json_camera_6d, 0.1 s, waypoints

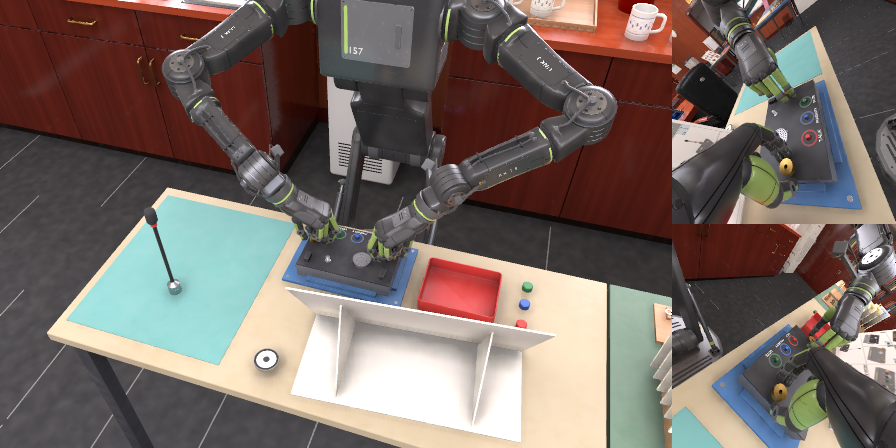R -47 26 1307, 2 72 70, 100 5 -7, 31, tips 15 24 124, 24 70 125, 6 70 125, -10 41 66, -22 39 59. L 122 64 1265, 3 72 69, 100 -9 5, 30, tips 15 -24 124, 24 -69 125, 7 -70 126, -10 -41 66, -21 -39 59. Base. Camera 1789, -2 -72 -69
{"right": {"position": [-0.047, 0.026, 1.307], "rotation": [0.087, -0.696, 0.713, 0.996, 0.049, -0.074], "gripper": 0.031, "thumb": [0.015, 0.024, 0.124], "index": [0.024, 0.070, 0.125], "middle": [0.006, 0.070, 0.125], "ring": [-0.010, 0.041, 0.066], "little": [-0.022, 0.039, 0.059]}, "left": {"position": [0.122, 0.064, 1.265], "rotation": [-0.094, -0.688, 0.720, 0.995, -0.088, 0.045], "gripper": 0.030, "thumb": [0.015, -0.024, 0.124], "index": [0.024, -0.069, 0.125], "middle": [0.007, -0.070, 0.126], "ring": [-0.010, -0.041, 0.066], "little": [-0.021, -0.039, 0.059]}, "base": [0.000, 0.000, 0.000]}

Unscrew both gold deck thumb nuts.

{"right": {"position": [-0.048, 0.026, 1.306], "rotation": [0.238, -0.682, 0.692, 0.971, 0.156, -0.181], "gripper": 0.032, "thumb": [0.015, 0.024, 0.124], "index": [0.024, 0.071, 0.126], "middle": [0.006, 0.070, 0.125], "ring": [-0.010, 0.041, 0.066], "little": [-0.021, 0.039, 0.059]}, "left": {"position": [0.121, 0.065, 1.264], "rotation": [0.061, -0.694, 0.717, 0.998, 0.022, -0.064], "gripper": 0.031, "thumb": [0.015, -0.024, 0.124], "index": [0.024, -0.070, 0.125], "middle": [0.007, -0.070, 0.126], "ring": [-0.010, -0.041, 0.066], "little": [-0.021, -0.039, 0.059]}, "base": [0.000, 0.000, 0.000]}
